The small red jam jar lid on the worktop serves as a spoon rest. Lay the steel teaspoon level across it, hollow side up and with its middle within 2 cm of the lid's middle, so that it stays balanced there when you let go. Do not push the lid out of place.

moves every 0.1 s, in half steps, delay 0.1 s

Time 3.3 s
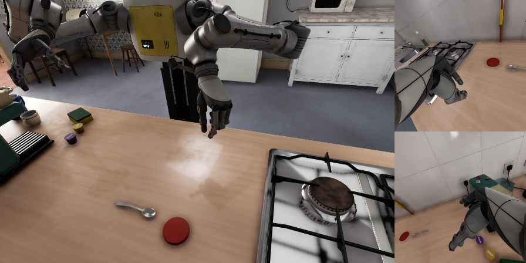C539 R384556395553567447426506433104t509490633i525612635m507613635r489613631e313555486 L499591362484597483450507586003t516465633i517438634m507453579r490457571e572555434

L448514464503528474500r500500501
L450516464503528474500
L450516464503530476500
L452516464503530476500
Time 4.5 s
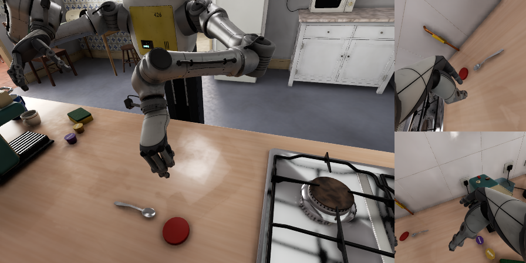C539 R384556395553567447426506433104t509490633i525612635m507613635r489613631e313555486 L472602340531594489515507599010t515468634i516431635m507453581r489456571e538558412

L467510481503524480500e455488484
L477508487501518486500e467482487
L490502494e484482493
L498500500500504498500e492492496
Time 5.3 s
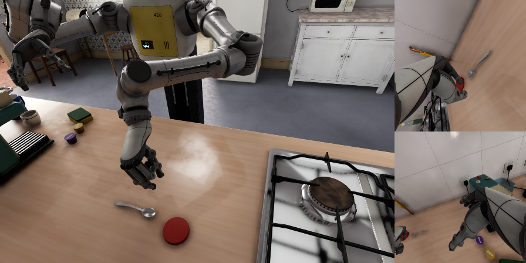C539 R384556395553567447426506433104t509490633i525612635m507613635r489613631e313555486 L466605335544589485534500594010t515468634i516431635m507453581r489456571e529554408

hold
L500496504
L500494504
hold
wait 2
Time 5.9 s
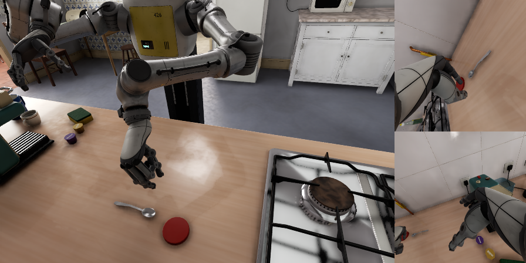C539 R384556395553567447426506433104t509490633i525612635m507613635r489613631e313555486 L465605335543589485534500594010t515468634i516431635m507453581r489456571e530554408

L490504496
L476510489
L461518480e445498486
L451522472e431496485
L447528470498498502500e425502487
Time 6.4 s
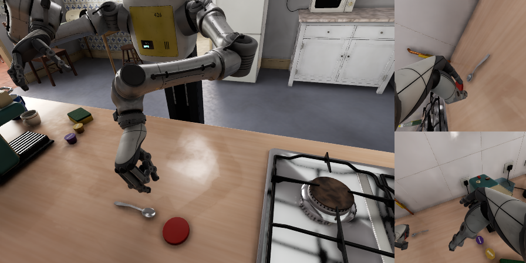C539 R384556395553567447426506433104t509490633i525612635m507613635r489613631e313555486 L461607332543589485533499594010t515468634i516431635m507453581r489456571e524554407

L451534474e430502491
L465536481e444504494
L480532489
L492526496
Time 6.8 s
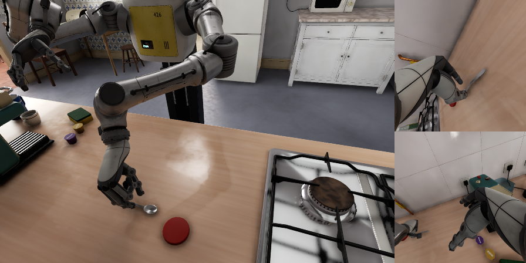C539 R384556395553567447426506433104t509490633i525612635m507613635r489613631e313555486 L451614327543589485532500595010t515468634i516431635m507453581r489456571e511553405

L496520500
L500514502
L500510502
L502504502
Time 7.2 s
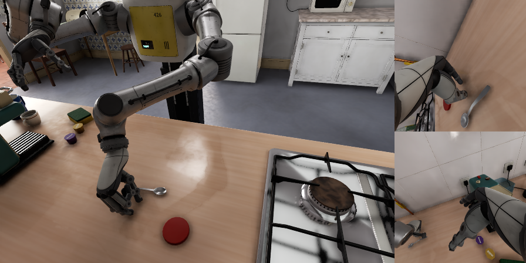C539 R384556395553567447426506433104t509490633i525612635m507613635r489613631e313555486 L450618326543589485533500595010t515468634i516431635m507453581r489456571e509555405

hold
hold
L502496504
L502488504
L502480506
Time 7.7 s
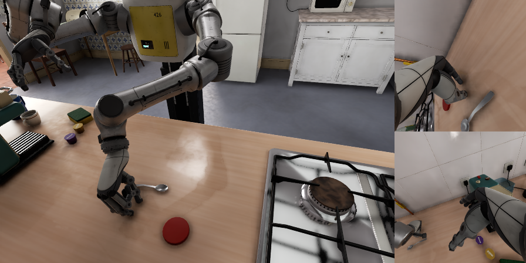C539 R384556395553567447426506433104t509490633i525612635m507613635r489613631e313555486 L450619326543589485533500595010t515468634i516431635m507453581r489456571e509556405

L502472510
L507468522500494500500
L509466534500486500500
L512474544502482502500
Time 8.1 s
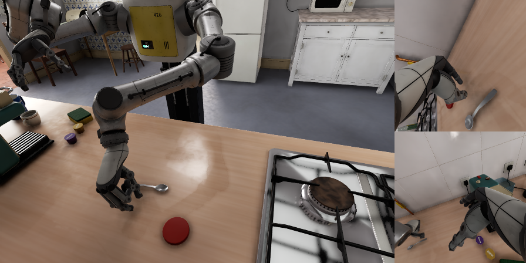C539 R384556395553567447426506433104t509490633i525612635m507613635r489613631e313555486 L451615328543589485531500595010t515468634i516431635m507453581r489456571e511553405

L514488549502480502500
L516506551502482500500
L514520547502484500500
L512526536
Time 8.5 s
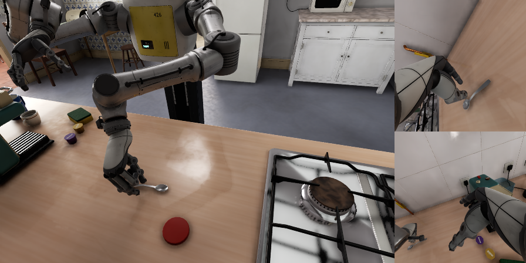C539 R384556395553567447426506433104t509490633i525612635m507613635r489613631e313555486 L453612337543590491519501598010t515468634i516431635m507453581r489456571e515551405

L507526522
L503522512
L500518506
L500512504
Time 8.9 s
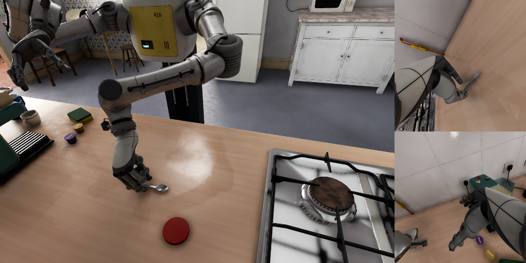C539 R384556395553567447426506433104t509490633i525612635m507613635r489613631e313555486 L455617342544590493515500599010t515468634i516431635m507453581r489456571e516554406

L502508502
hold
hold
hold
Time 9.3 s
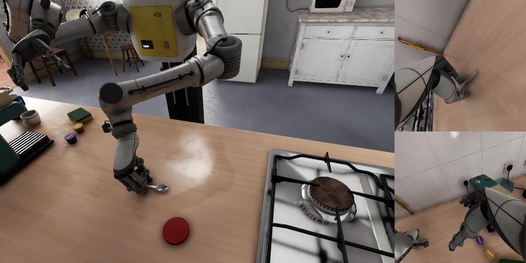C539 R384555395553567447426506433104t509490633i525612635m507613635r489613631e313555486 L455619342544590493515500599010t515468634i516431635m507453581r489456571e516555406

Lt500498500i500500501
L502500502t501495500i500503500
Li501504500
Lt501495500i501506500
L502500504t501496500
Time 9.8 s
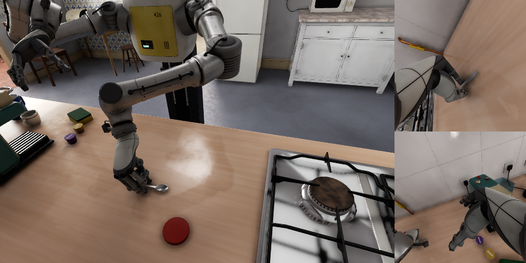C539 R384556395553567447426506433104t509490633i525612635m507613635r489613631e313555486 L454619342544590493515500599006t516464634i516432636m507453580r489456571e516555406

Lt501496500i501507500
Lt501496500i501507499
Lt501496500i501508499
Lt501496500i501508499
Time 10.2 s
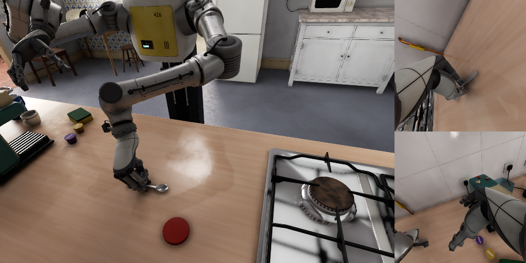C539 R384556395553567447426506433104t509490633i525612635m507613635r489613631e313555486 L454619342544590493515500599000t517459634i517438636m507453580r489456571e516554406

Lt500499500i501506499
Lt500495498i501508497m500500499r500500499
Lt501489496i502513495m500500496r500500497
L502496504t502484493i503515493r500500497
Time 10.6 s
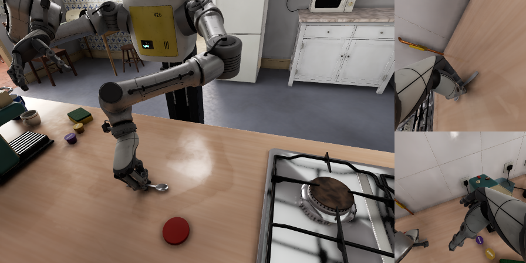C539 R384556395553567447426506433104t509490633i525612635m507613635r489613631e313555486 L454619342544590493515500599000t517458634i517441636m507453580r489456571e516554406

L502488504t502485494m500500497r500500497
L502478502t501487495i502513495m500500497r500500497e500498500
L502470500t500492498i501509497m500500497r500500497e500498500
L504468498t500494499i501507498m500500497r500500497e496492498
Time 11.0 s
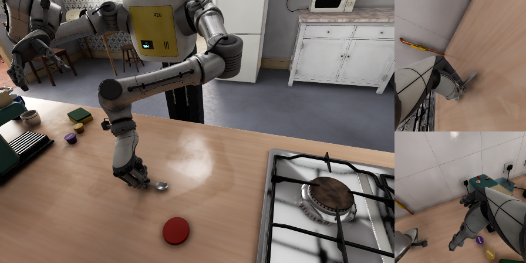C539 R384556395553567447426506433104t509490633i525612635m507613635r489613631e313555486 L455616342544590493516500599000t517457634i517441635m507453575r489456566e516554406

L506468496i501508498m500500497r500499497
L504480498m500500497
L502490500m500500497r500499498
hold
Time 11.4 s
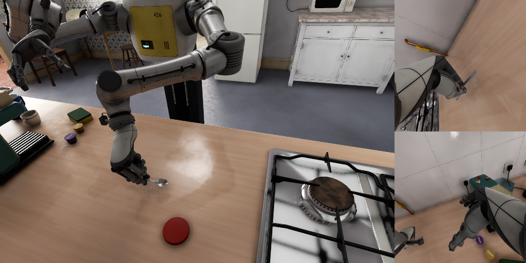C539 R384556395553567447426506433104t509490633i525612635m507613635r489613631e313555486 L455612341544590494515500599000t517458635i517441636m507453571r489455563e517551406

hold
L510494492
L519488479498500498500
L532484463t501492497i501507497m500499500r500499500
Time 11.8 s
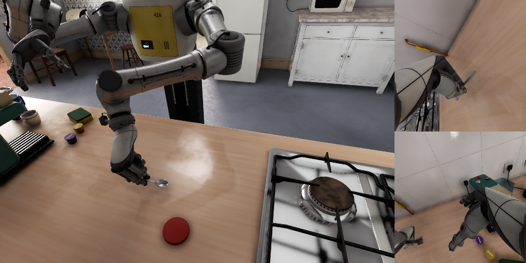C539 R384556395553567447426506433104t509490633i525612635m507613635r489613631e313555486 L456611340544590494515500599000t517458635i517441636m507452570r489455562e517551406

L542484452500500498500
L551484440500500498500
L555486434498500496500t501491497i502509497m500500499
L559492429498500496500t501490497i502511497r500500499
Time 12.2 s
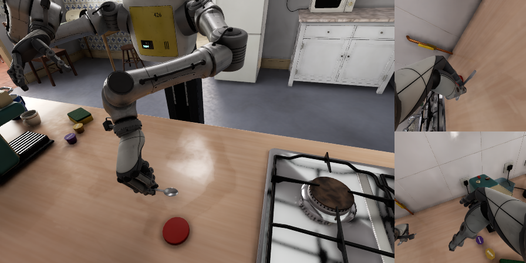C539 R384556395553567447426506433104t509490633i525612635m507613635r489613631e313555486 L464608331545589494515499599000t517457634i517441636m507452570r489454562e519549406

L557498430498500496500t501488496i502512496m500500498
L553506436t501487496i502514495r500499499
L546512446498502498500t501485495i502516494
L534520463t502484494
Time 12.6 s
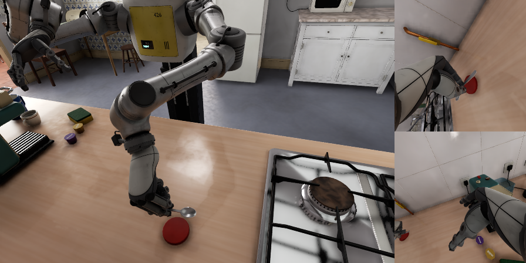C539 R384556395553567447426506433104t509490633i525612635m507613635r489613631e313555486 L476609315548588494515499599000t517457634i518441636m507451568r489453561e517548405

L521522477t502485494
L508516492t502485494
Lt501490497i502512496
L500498504t501494498i502508497
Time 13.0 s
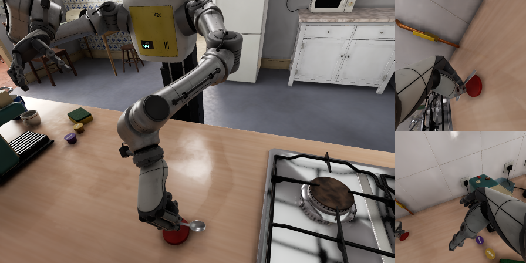C539 R384556395553567447426506433104t509490633i525612635m507613635r489613631e313555486 L480612310548587493515499599000t517457634i517441636m507451568r489453561e515550405

hold
Li501507497m500500501r500501501
L498506504
L498516504
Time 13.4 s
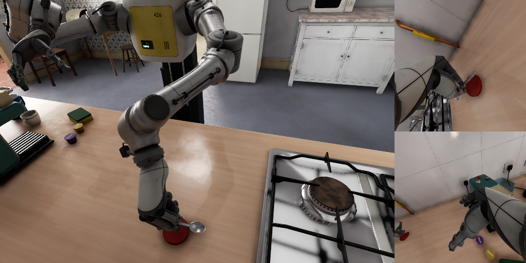C539 R384556395553567447426506433104t509490633i525612635m507613635r489613631e313555486 L480612310548587493516500599000t517458634i518441636m507451568r489454561e516551405

L498518504
L500514502
L500510504
L500508504
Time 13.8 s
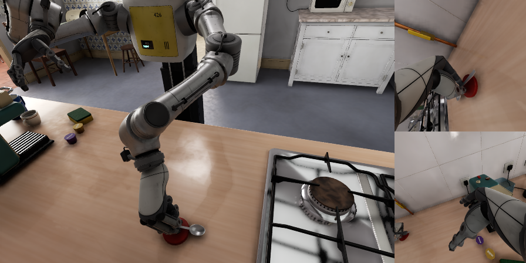C539 R384556395553567447426506433104t509490633i525612635m507613635r489613631e313555486 L480616310548587493516500599000t517457634i517441636m507451569r489454562e515552405

hold
Lt501492498i501508498
Lt502490497i502510497
Lt502489496i502511496m500500499r500499499
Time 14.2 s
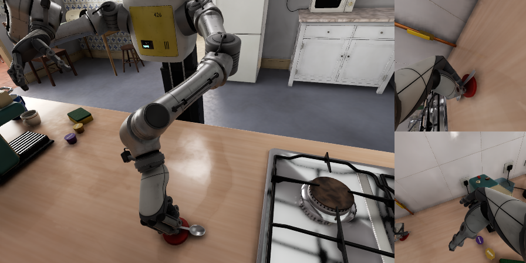C539 R384555395553567447426506433104t509490633i525612635m507613635r489613631e313555486 L480617310548587492516500599000t517457634i517441636m507451569r489454562e515553405

Lt501491497i501509497
Lt500497499i500503499m501500500r500501500
L500498504t500501500i500499500m500500501r500501501
hold
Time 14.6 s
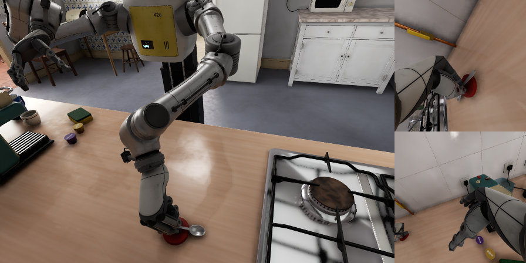C539 R384556395553567447426506433104t509490633i525612635m507613635r489613631e313555486 L480617310548587492516500599000t517458634i517441636m507451568r489454561e515553405

Lt500501500i500499500
Li500499500
Lt500503500i500496500
Lt499507500i499492500m500500502r500501503
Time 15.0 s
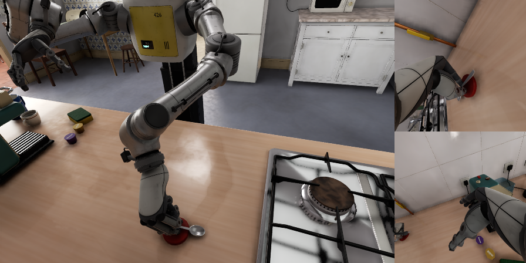C539 R384556395553567447426506433104t509490633i525612635m507613635r489613631e313555486 L480617310548587493516500599000t517460634i517440636m507451569r489454562e515553405

Lt498509499i498487499m500499504r500501505
Lt498510500i498484499m500501507r500501506
Lt498510500i499487499m500501504r500501505
L500492502t498511500i500492500m500500502r500501504
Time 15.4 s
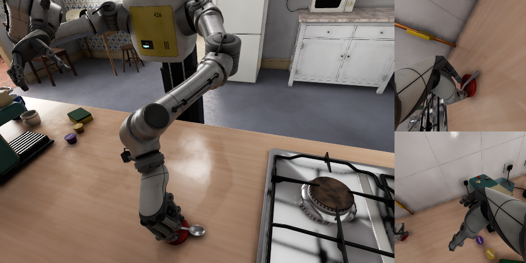C539 R384556395553567447426506433104t509490633i525612635m507613635r489613631e313555486 L480617310548587493516500599013t515469634i516427635m507451574r489456567e515553405

L500486504t499509500i501495501m500500502
L500480504t499506500m500501504
L502476504r500500501
L502468506m500501502e498496498
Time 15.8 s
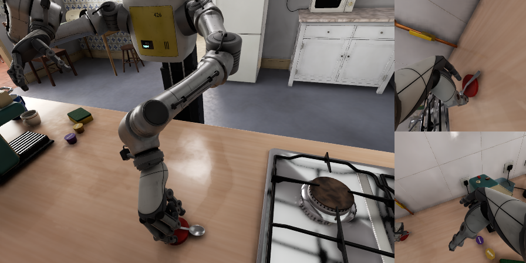C539 R384556395553567447426506433104t509490633i525612635m507613635r489613631e313555486 L480614310548587493516500599029t513481634i517417635m507453579r489457571e515552405

L502458510
L503446520
L505432532
L508434550
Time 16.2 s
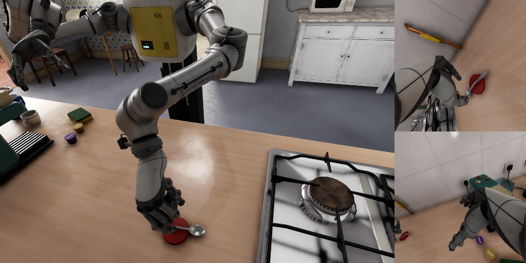C539 R384556395553567447426506433104t509490633i525612635m507613635r489613631e313555486 L480606312548587492516500599030t513481634i517417635m507453580r489456571e519549405

L508442558
L508458556
L506472546
L503486528
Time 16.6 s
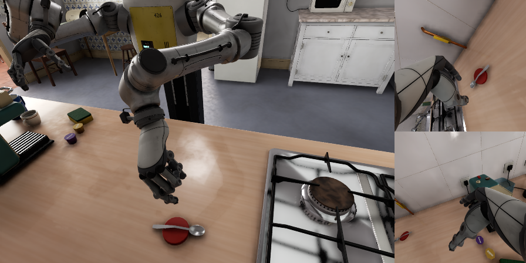C539 R384555395553567447426506433104t509490633i525612635m507613635r489613631e313555486 L482596322548587492516501599030t513481634i517417635m507453580r489456571e529542407

hold
R500498502 L500498504
hold
hold
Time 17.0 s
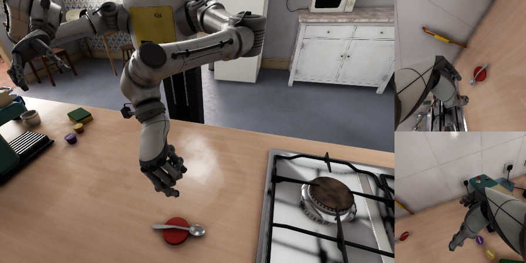C539 R384556395553567447426506433104t509490633i525612635m507613635r489613631e313555486 L482594325548587492516500599030t513481634i517417635m507453580r489456571e531541408

hold
hold
hold
hold
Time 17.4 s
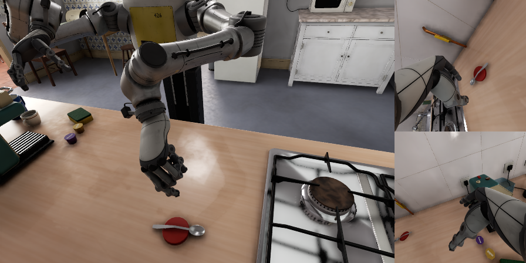C539 R384555395553567447426506433104t509490633i525612635m507613635r489613631e313555486 L482594325548587492516500599030t513481634i517417635m507453580r489456571e531541408

hold
hold
hold
hold
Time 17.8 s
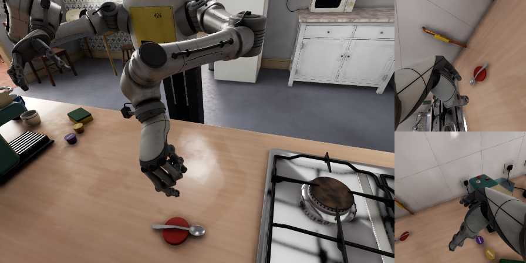C539 R384555395553567447426506433104t509490633i525612635m507613635r489613631e313555486 L482594325548587493516500599030t513481634i517417635m507453580r489456571e531541408

done
